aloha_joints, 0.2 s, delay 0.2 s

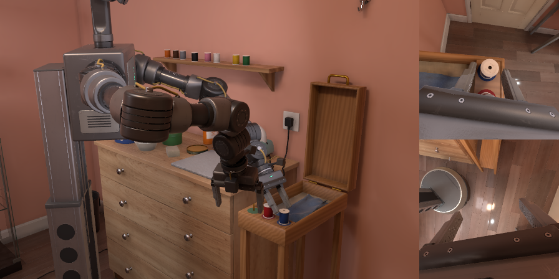R joints 90 71 -100 116 -66 1 71, 442 -396 1007, 13 25 -96, 89 -45 0, 110. L joints 75 -9 -120 55 -19 -6 -80, 621 -161 876, 36 -55 -75, -84 -54 -1, 49. Torso joints 838. Base. Camera 288 -1469 1519, 7 96 -29, 100 -8 -2
[1.304, -0.160, -2.097, 0.967, -0.324, -0.112, -1.393, 0.44, 1.572, 1.241, -1.740, 2.030, -1.146, 0.017, 1.246, 1.00, 0.838, 0.000, 0.000, 0.000]

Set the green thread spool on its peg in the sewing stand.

[1.510, 0.119, -1.999, 1.470, -0.413, -0.226, -1.295, 0.44, 1.572, 1.240, -1.741, 2.031, -1.146, 0.015, 1.247, 1.00, 0.838, 0.000, 0.000, 0.000]
